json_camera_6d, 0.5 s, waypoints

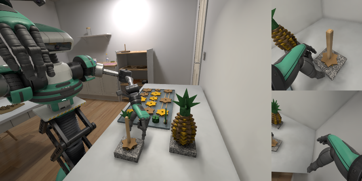R -221 -45 276, 7 93 35, 83 14 -54, 96, tips 15 -12 123, 21 106 124, 4 106 125, -13 107 122, -28 104 102. L 3 202 602, -22 97 4, -70 -19 69, 52, tips 15 -1 124, 15 -93 126, 6 -43 74, -10 -39 65, -21 -39 59. Base. Camera 468, -7 -93 -35
{"right": {"position": [-0.221, -0.045, 0.276], "rotation": [0.558, -0.327, 0.763, 0.827, 0.140, -0.545], "gripper": 0.096, "thumb": [0.015, -0.012, 0.123], "index": [0.021, 0.106, 0.124], "middle": [0.004, 0.106, 0.125], "ring": [-0.013, 0.107, 0.122], "little": [-0.028, 0.104, 0.102]}, "left": {"position": [0.003, 0.202, 0.602], "rotation": [-0.676, -0.120, -0.727, -0.704, -0.189, 0.685], "gripper": 0.052, "thumb": [0.015, -0.001, 0.124], "index": [0.015, -0.093, 0.126], "middle": [0.006, -0.043, 0.074], "ring": [-0.010, -0.039, 0.065], "little": [-0.021, -0.039, 0.059]}, "base": [0.000, 0.000, 0.000]}

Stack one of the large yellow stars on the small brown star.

{"right": {"position": [-0.221, -0.045, 0.277], "rotation": [0.558, -0.327, 0.763, 0.827, 0.139, -0.545], "gripper": 0.096, "thumb": [0.015, -0.012, 0.123], "index": [0.021, 0.106, 0.124], "middle": [0.004, 0.106, 0.125], "ring": [-0.013, 0.107, 0.122], "little": [-0.028, 0.104, 0.102]}, "left": {"position": [0.063, 0.130, 0.784], "rotation": [-0.522, -0.084, -0.849, -0.839, -0.128, 0.529], "gripper": 0.053, "thumb": [0.015, -0.001, 0.124], "index": [0.015, -0.093, 0.126], "middle": [0.006, -0.043, 0.074], "ring": [-0.010, -0.040, 0.066], "little": [-0.021, -0.039, 0.060]}, "base": [0.000, 0.000, 0.000]}
